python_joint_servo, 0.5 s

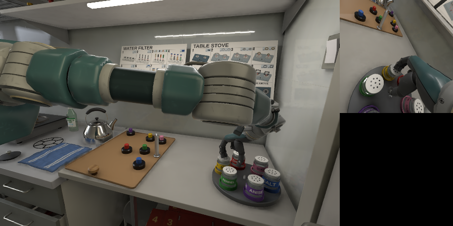R joints 61 82 -83 60 138 -61 -86, 453 -556 956, 2 1 -100, 71 70 2, 58, tips 15 10 124, 24 83 125, 6 83 125, -10 40 66, -22 39 60. Torso joints 786. Base. Camera -174 -502 1303, 92 29 -27, 31 -95 0
arm.servo_j([1.071, 1.438, -1.440, 1.051, 2.412, -1.063, -1.499])
arm.gripper.move(0.058)
arm.move_thumb(0.015, 0.010, 0.124)
arm.move_index(0.024, 0.083, 0.125)
arm.move_middle(0.006, 0.083, 0.125)
arm.move_ring(-0.010, 0.040, 0.066)
arm.move_little(-0.022, 0.039, 0.060)
torso.move(0.786)
base.move(0.000, 0.000, 0.000)

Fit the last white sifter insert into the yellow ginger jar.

arm.servo_j([1.110, 1.477, -1.418, 1.131, 2.332, -1.079, -1.409])
arm.gripper.move(0.041)
arm.move_thumb(0.016, 0.023, 0.124)
arm.move_index(0.023, 0.075, 0.125)
arm.move_middle(0.006, 0.075, 0.125)
arm.move_ring(-0.010, 0.040, 0.063)
arm.move_little(-0.021, 0.039, 0.058)
